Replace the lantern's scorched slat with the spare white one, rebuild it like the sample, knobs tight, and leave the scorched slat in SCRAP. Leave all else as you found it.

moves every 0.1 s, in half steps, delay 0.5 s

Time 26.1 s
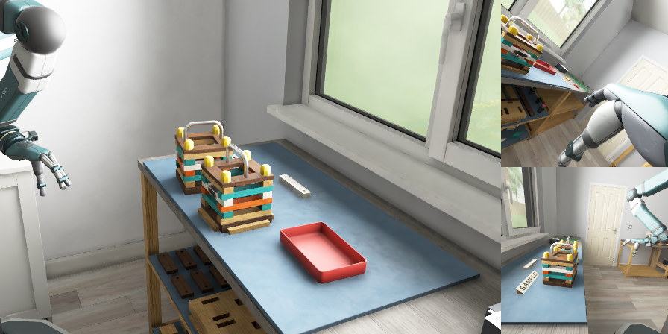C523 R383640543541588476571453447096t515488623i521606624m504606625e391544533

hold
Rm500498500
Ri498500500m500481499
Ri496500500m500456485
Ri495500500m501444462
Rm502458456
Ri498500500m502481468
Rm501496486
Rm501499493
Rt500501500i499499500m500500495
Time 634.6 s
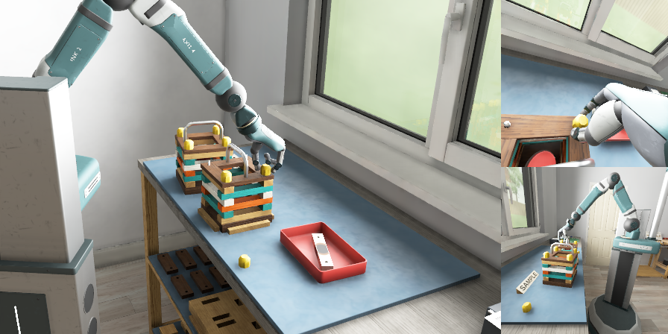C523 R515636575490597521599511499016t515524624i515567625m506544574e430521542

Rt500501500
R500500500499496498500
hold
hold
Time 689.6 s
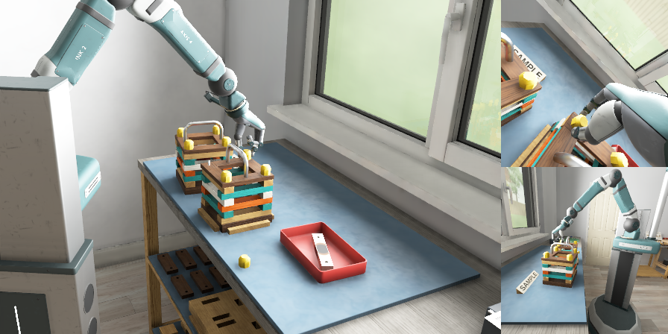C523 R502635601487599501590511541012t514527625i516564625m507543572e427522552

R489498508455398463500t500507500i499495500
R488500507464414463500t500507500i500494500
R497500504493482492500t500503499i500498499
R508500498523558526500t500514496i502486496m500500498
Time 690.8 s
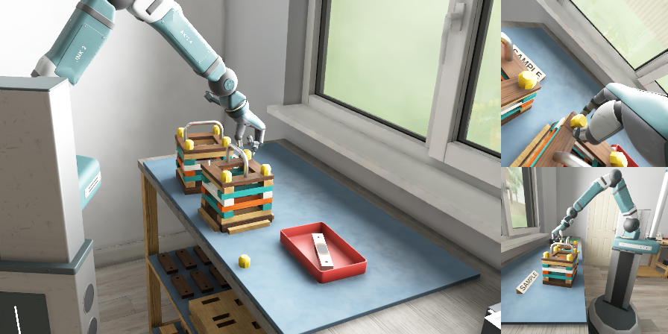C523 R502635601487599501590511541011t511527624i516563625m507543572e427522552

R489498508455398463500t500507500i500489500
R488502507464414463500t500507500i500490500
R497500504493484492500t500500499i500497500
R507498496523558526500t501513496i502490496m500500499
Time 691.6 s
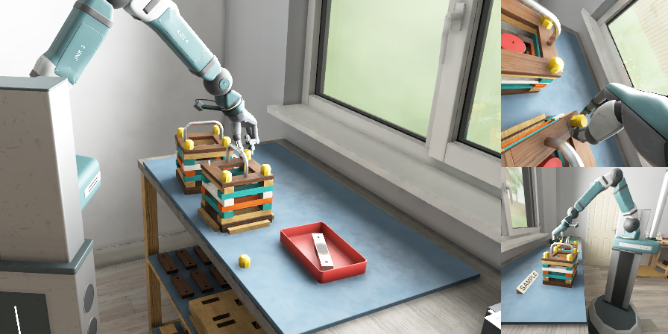C523 R502635602516596476557511581013t515526625i515564626m506543574e425521553

R501500497511518503500t502495500i500504500
R501500506466444491500t501493500i500505500
R500500512446406481500
R495498512449398473500t501500500i500505500
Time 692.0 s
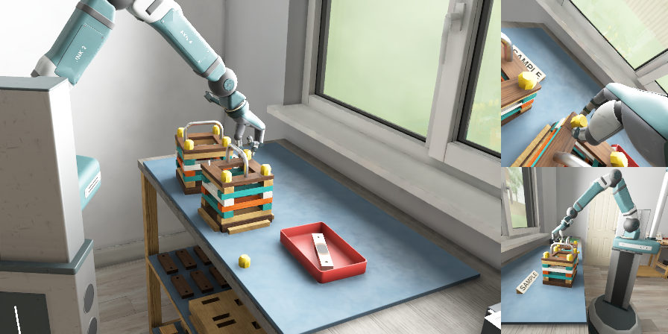C523 R502635601487599501590511541011t513527624i516563625m506544572e427522552

R490498510455398463500i500502500
R488502507460406460500t501503500
R491502505476442472500
R496500502
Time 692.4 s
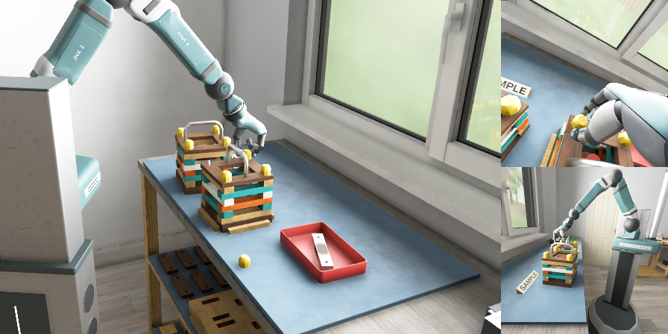C523 R502635601486598512595511528017t515523625i515567626m506544574e427521551

hold
R500500500500500500500
hold
hold
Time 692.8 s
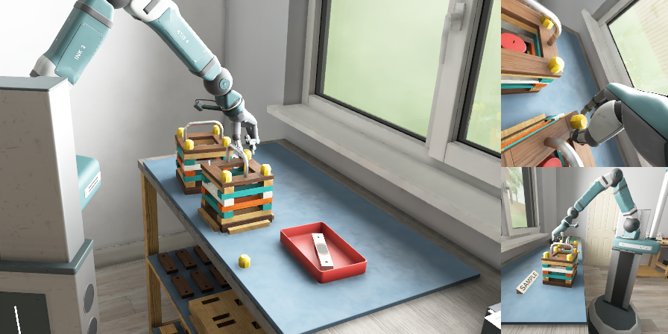C523 R502635602517595475555512582020t515522625i515571626m506544574e425521553

Rt500507500i500493500
R500500500503508505500t500511500
R506500499516542521500t500502500i500493500
R511498496532578537500t500502499i500497499
R512500493542596539500t502514496i502486496m500500498
R508500489549602530500t502516496i502486496
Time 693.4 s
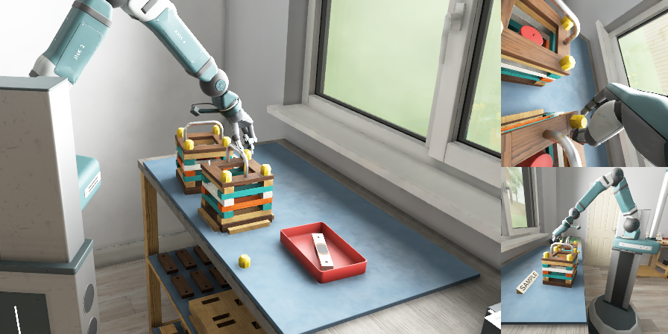C523 R501635602524594474548512587019t515523625i515571626m506544574e424521553

R504500486555602522500t501506499i500496499m500500499
R501500486551586513500t501498501i500503501m500500501
R500500496510516501500t501496500i500505500
R501500506466444491500t501494500i500506500
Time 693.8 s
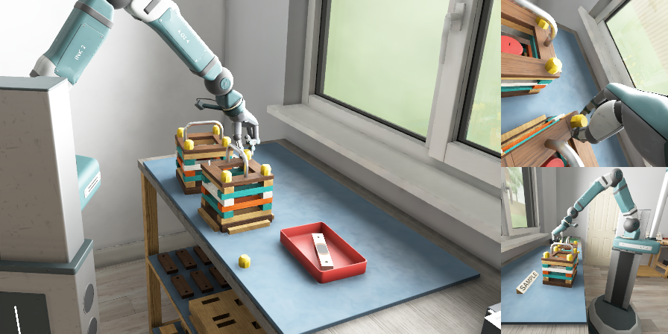C523 R502635602503598482570511570014t514525625i515565626m506544574e426522553

R500500512447408483500t500496499i499506499
R495498512449398473500t501508499i500494499
R490498510455398463500t501508500i500494500
R488500507464414463500t501505500i500496500
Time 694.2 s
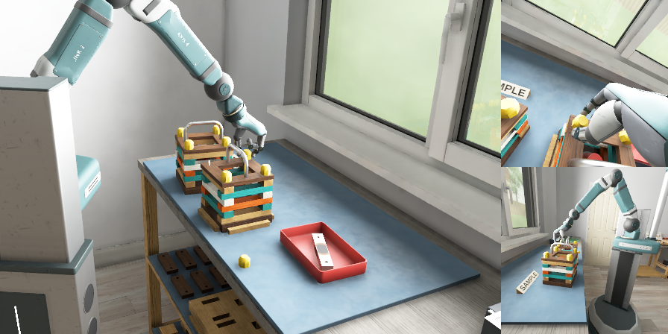C523 R502635601486596525599511511014t513526625i516565626m506544573e426521551

R497500504492482493500t501508498i501494498m500500499
R508500498523556526500t501519494i502483494m500500497
R512500493541594537500t503529489i504473489
R508498489548602533500t502521494i502482494
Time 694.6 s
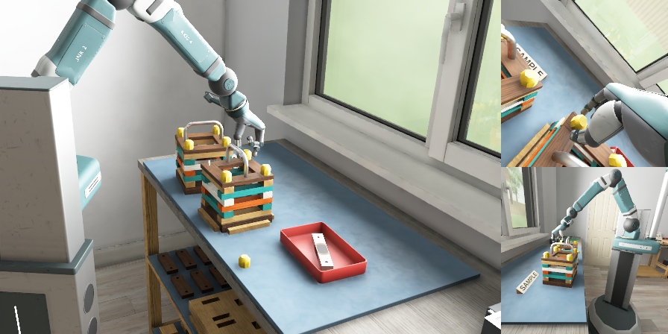C523 R502635601495599488580511560019t514523625i515570626m506544574e427522553

R504500486555602522500t500507499i501495499m500500501
R501502486552588512500t500498500i501503500m500500502
R501500497511518503500t501496500i501505500
R502498508464444492500t501497500i500503500
